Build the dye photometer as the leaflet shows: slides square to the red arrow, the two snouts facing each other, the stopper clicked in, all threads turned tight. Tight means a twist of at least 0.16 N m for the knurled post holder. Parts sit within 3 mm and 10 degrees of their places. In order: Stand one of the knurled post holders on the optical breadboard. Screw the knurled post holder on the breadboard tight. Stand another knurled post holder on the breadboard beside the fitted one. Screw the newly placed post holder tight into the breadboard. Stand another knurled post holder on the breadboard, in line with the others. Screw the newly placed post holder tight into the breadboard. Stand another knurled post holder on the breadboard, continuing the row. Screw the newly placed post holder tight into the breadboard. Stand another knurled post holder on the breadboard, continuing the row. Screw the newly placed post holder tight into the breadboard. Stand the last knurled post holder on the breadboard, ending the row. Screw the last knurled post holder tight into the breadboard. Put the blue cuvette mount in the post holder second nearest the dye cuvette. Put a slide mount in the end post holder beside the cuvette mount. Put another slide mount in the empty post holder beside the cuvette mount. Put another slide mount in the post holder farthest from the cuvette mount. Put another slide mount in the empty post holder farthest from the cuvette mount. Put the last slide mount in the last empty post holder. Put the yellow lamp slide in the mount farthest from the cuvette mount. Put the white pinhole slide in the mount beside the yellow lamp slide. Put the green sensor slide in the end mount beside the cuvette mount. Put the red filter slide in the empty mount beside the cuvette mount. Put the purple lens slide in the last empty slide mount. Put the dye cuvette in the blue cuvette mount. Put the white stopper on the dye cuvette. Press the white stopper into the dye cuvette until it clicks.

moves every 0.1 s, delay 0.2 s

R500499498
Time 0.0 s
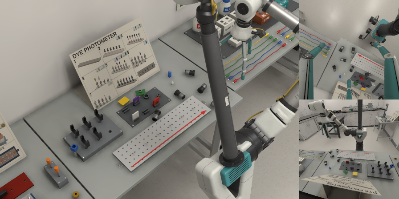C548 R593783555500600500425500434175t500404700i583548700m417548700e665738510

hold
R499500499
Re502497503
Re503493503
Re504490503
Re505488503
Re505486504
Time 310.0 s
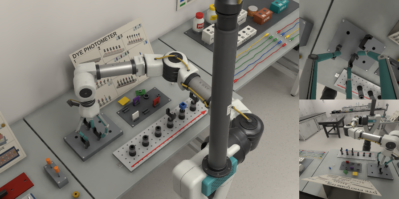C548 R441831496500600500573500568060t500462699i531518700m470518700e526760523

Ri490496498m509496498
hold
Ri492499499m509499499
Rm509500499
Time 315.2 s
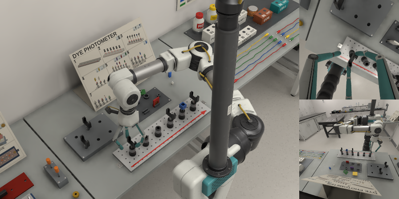C548 R480825479498600498575503566055t500462699i528514700m471515700e550758536

Rt500498500i501501500m499501500
Rt500497500i501501499m498502500
Rt500496500i502502500m498502500
Ri503502500m497502500
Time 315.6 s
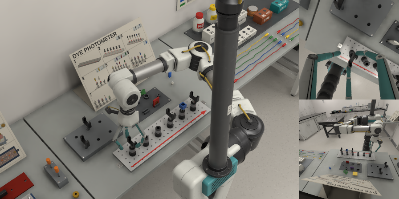C548 R480825479498600498575503566059t500460699i530515700m470515700e550758536

Rt500499500i505504500m495504500
Rt500502500m497503499
Rt500503500i502503499
Rt500502500
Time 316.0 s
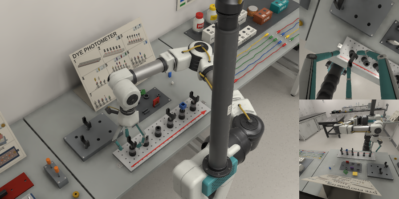C548 R480825479498600498575503566068t500458699i535519700m465519700e550758536

hold
R500492499
R500478499
R490471500
R473473501
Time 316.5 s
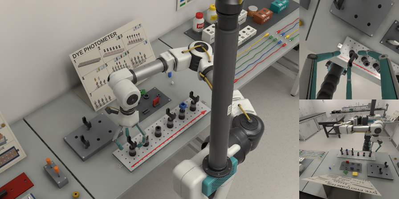C548 R480824479498600498575503566068t500460699i535520699m465520699e550757536

R455483503501499499500
R442493504
R436500505501498499500
R435504505
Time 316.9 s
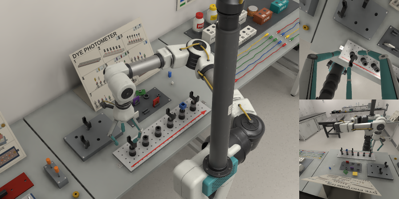C548 R471817480498600498574503567068t500460699i535520699m465520699e542754532

R435505505501498500500
R435505505
R434505505502498500500
R434506505
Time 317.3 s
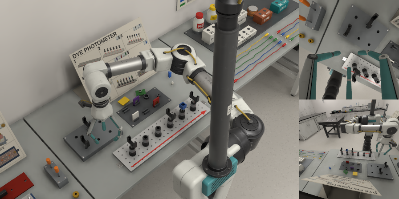C548 R451818482500600498573501568068t500460699i535520699m465520699e527754524

R445505504
R465503503
hold
hold
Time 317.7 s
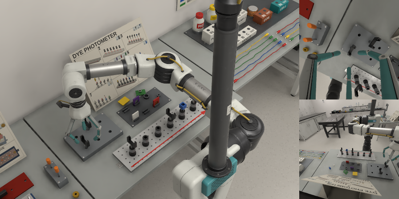C548 R431820484501600499572500569068t500460699i535520699m465520699e514755512

hold
hold
hold
R500509498500501500500t500502500i498499500m503499500
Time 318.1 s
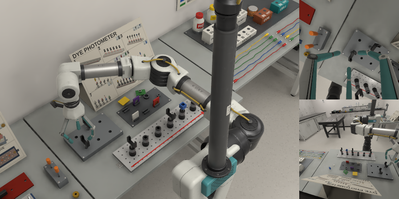C548 R429820485500600500572500569068t500460699i535520699m465520699e514755512

R500518499t500508499i491495499m510495499
R500524499500502500500t500502500i497498500m503498500
R500523500t500498500i501501500m498501500
R500521499i504503501
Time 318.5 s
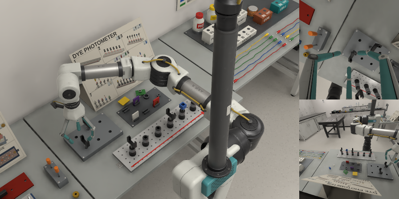C548 R429823485500600500573500569056t500465699i530517699m471517699e514757512

R500518499
R500513498
hold
hold
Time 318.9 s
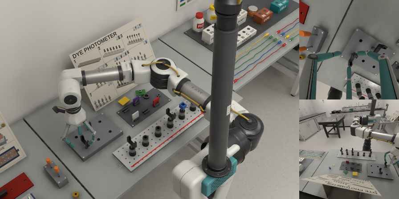C548 R429830485500600500573500568064t500461699i533519699m467519699e514760513

hold
R500499499
hold
Ri493496500m506497500
Rm507496500
Ri493496500m507496500
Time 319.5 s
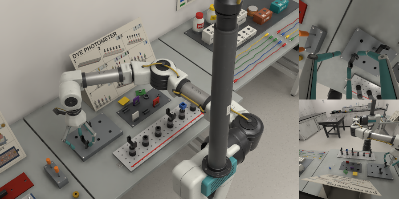C548 R429831485500600500573500568064t500461699i533519699m467519699e514761513

Ri493496499m507497500
Ri492496499m507498500
Ri493498500
hold
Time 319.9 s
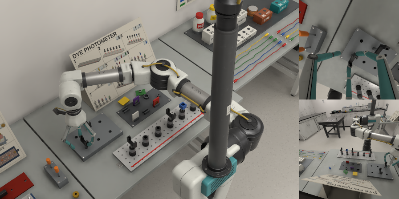C548 R429831485500600500573500568056t500461699i529515700m471515700e514760513

hold
Ri493500499
hold
hold
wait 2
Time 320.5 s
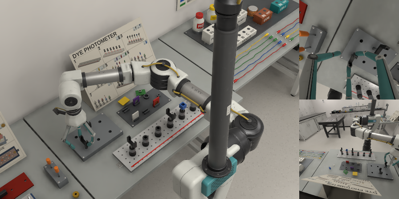C548 R429831485500600500573500568056t500461699i528515701m471515700e514760513

R500501499
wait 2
R500488499
R502475499
R510465499
R521463500
R537470503
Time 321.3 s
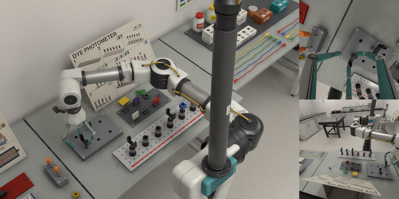C548 R429826485500600500573500568056t500461699i528515701m471515701e514758513

R551477505
R560482506e547490535
R565485506
R566486506
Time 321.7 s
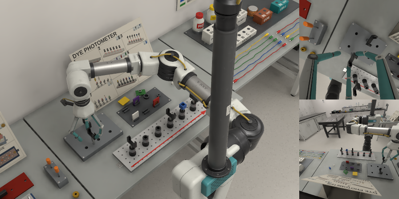C548 R443818486499600500573501568056t500461699i528515701m471515701e525754522

R566487505
R566487505
R566487505
R566486505499501499500
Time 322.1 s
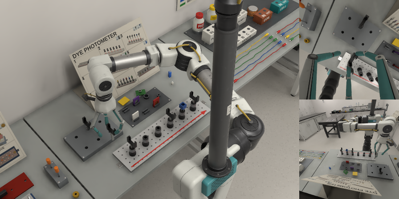C548 R464814489499600500573501568056t500461699i528515701m471515701e542751532

R565487505
R560492505
R552497504
R535499502
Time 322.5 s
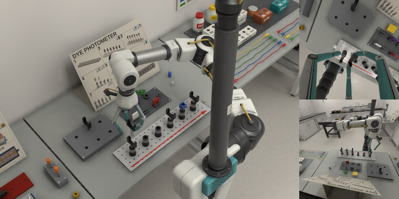C548 R484810491499600499574502567056t500461699i528515701m471515701e559751538

hold
hold
R501499498
hold
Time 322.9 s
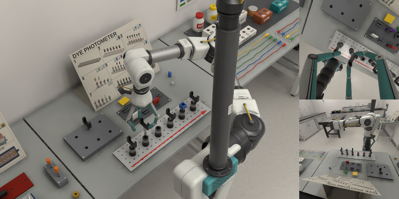C548 R493810492499600499574501567056t500461699i528515701m471515701e567752540

hold
R500502499
R500506499499499500500
R500509499499499501500
R500510499
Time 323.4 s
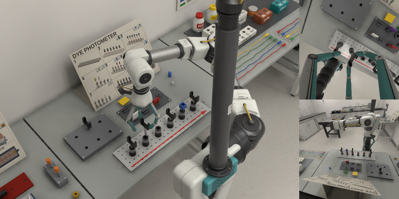C548 R493811492500600499574501567056t500461699i528515701m471515701e567752540

R500509498
R501508498500500501500
R500507498
R500506499
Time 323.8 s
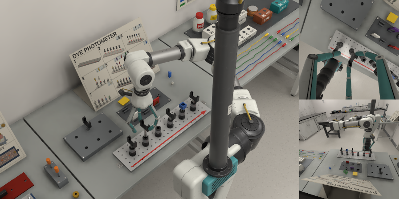C548 R493814492499600498573502568056t500461699i528515701m471515701e568754540

R500504499
hold
hold
hold
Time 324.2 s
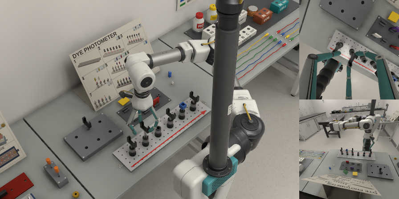C548 R493816492498600498573503568056t500461699i528515701m471515701e569755541

R500506498
R500512498
R500517498e504507501
R500518499
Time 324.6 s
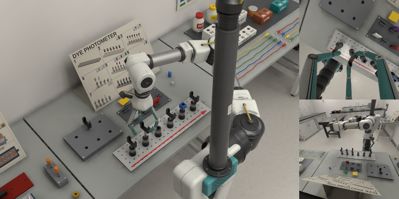C548 R493817492498600498573503568056t500461699i528515701m471515701e569756541

R500515499
R500512499
R500507498
R500503498
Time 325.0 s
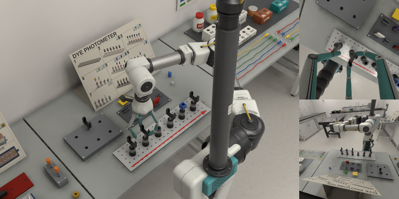C548 R493823492498600498573503568056t500461699i528515701m471515701e569758541

hold
hold
hold
Ri497500500m503499500
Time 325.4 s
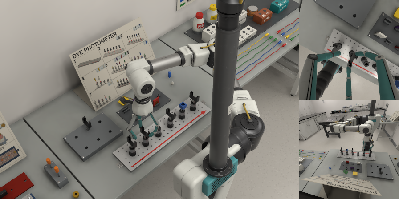C548 R493824492498600498573503568058t500461699i529515701m470515701e569759541

Ri500500501m500500501
Rt500499500i501500500m499501500
Rt500498500i501501499m499501499
Rt500497500i502501499m498501499
Rt500496500i502502500m498502500
Rt500496500i507505500m493505500
Rt500498500m495504499
Rt500501500i504503499
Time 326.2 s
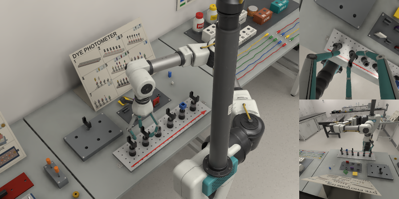C548 R493825492498600498573503568064t500457699i531517701m468517701e569759541

Rt500503500m500501499
hold
hold
R499491499
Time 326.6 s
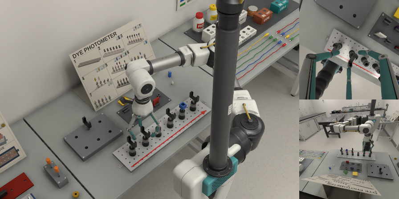C548 R493825492498600498573503568071t500458699i536521700m464521699e569759541

R498476499
R486469502
R467475507
R449487513
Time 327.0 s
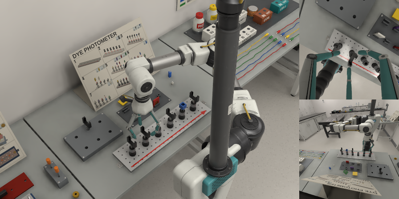C548 R492820492498600498573503568071t500459699i536521700m464521699e568756541

R438497516501500499500
R433502517
R432504517
R432505517501501500500
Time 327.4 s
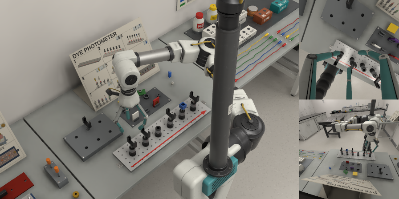C548 R475817497499600498573502568071t500459699i536521700m464521699e554755537

R432505517
R432504517
R432504517502500501500
R432504518
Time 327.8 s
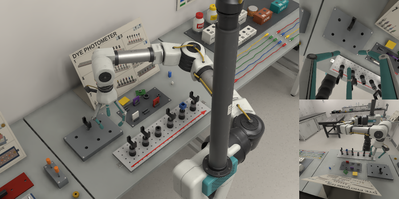C548 R454819503500600498574501567071t500459699i536521700m464521699e538755530

R432504518502500501500
R444503515
R464502509502501501500
hold
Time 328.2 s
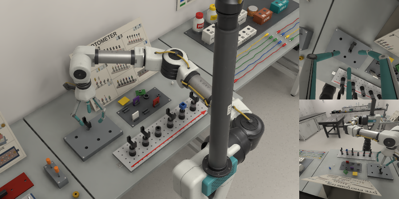C548 R432820508501600498574500567071t500459699i536521700m464521699e521755519

hold
hold
hold
hold
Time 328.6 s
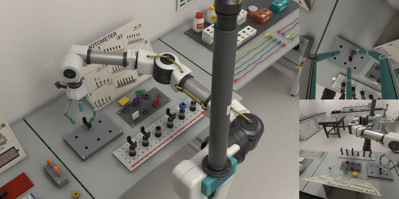C548 R428820510500600500575500567071t500459699i536521700m464521699e517755516

R500508499500499500500t500501500i498499500m502499500
R499518499t500506500i492496499m508496499
R500524499t500502500i498499500m502499500
R499524499500499500500t500504500i495497499m505497500
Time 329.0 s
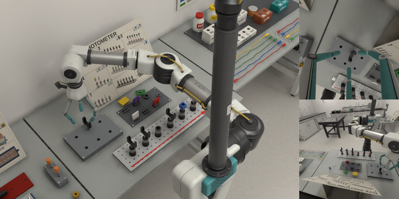C548 R428822510500600500574500567065t500461699i534519699m466519699e518756516

R500520498t500499500i502501500m498501500
R501518498m498501500
R500512499
hold
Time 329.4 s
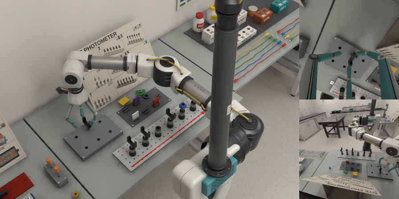C548 R428830510500600500574500568062t500462699i532519699m468519699e517760516

R500502499
hold
hold
hold
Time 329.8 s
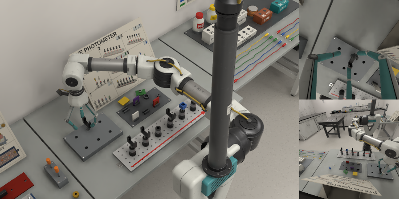C548 R428832510500600500574500568064t500462699i533519699m467519699e517761516

Ri494496500m506496500
hold
Ri493496500m506496500
Ri493497500m506497500
Rm507498500
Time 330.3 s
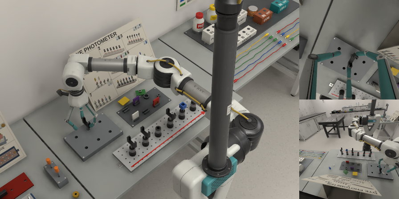C548 R428832510500600500574500568057t500462699i529515699m470516699e518761516

Ri494499500m507499500
hold
hold
hold
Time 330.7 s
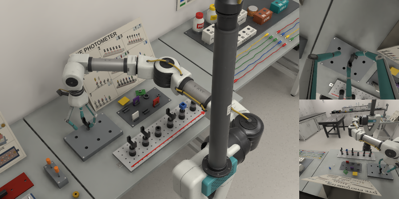C548 R428832510500600500574500568056t500462699i528515700m471515700e518761516

R500486498
R502473498
R511464498
R524463497
R541471496
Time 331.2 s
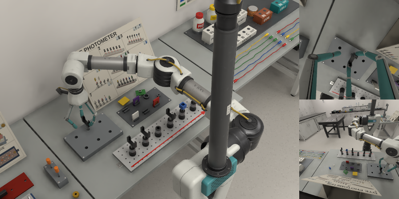C548 R429826510500600500574500568056t500462699i529515700m471515700e518758517

R555478495
R564484494e554492535
R569487494
R569489494
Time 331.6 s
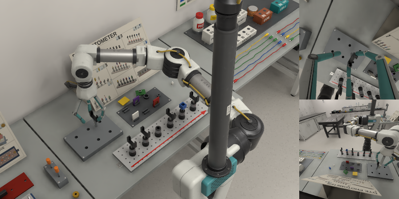C548 R443818509499600500574501568056t500462699i529515701m471515700e531754526

R570489493
R569489493
R569489493
R569489493
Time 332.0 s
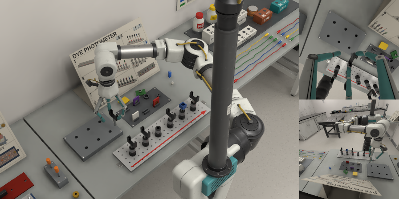C548 R465815508499600500574501568056t500462699i529515701m471515700e550753536

R569489493
R569489494
R568489494
R563493494
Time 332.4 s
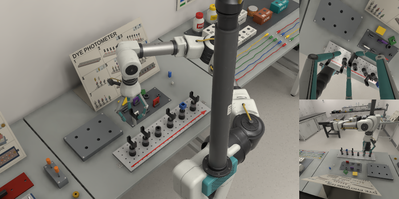C548 R487812506499600500574501568056t500462699i529515701m471515700e569753540

R555497494
R537500495
R520501497
hold
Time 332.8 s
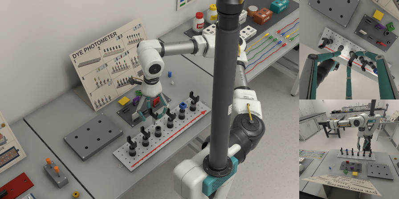C548 R505811505499600500574501568056t500462699i529515701m471515700e585753541

hold
hold
hold
R500502498499500500500
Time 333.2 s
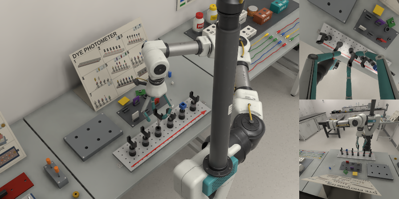C548 R507811505500600500574500568056t500462699i529515701m471515700e586754541

R500505498499500501500
R500508499498500502500
R501509499
R501509499
R500508498499500501500e509503500
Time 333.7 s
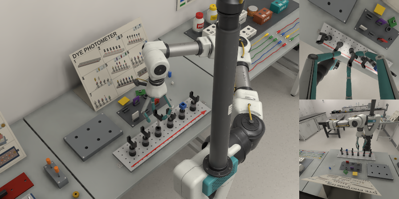C548 R507813505499600498574502568056t500462699i529515701m471515700e588756541

R500507498
R500506498
R500504499
hold
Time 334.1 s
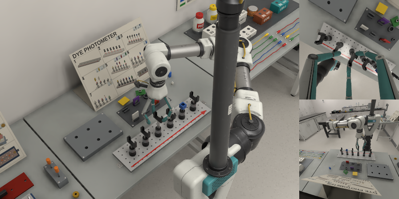C548 R507816505498600497574504568056t500462699i529515701m471515700e589756541

hold
hold
R500505498
R500512498
